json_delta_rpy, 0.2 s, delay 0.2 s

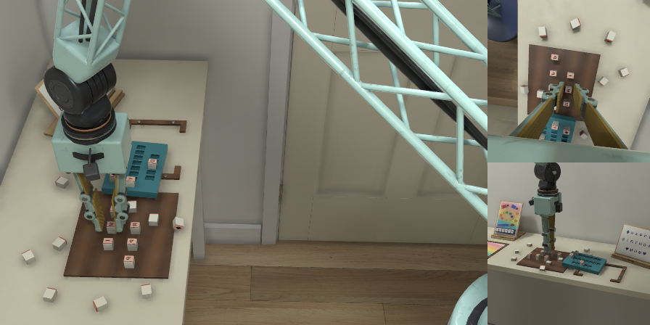R 676 -413 56, 0 0 -100, 100 0 0, 27. Base. Camera 406 424 1035, 1 -71 -70, -100 -2 1

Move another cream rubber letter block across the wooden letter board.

{"arm": {"position": {"x": -0.2, "y": -0.1, "z": -5.8}}}
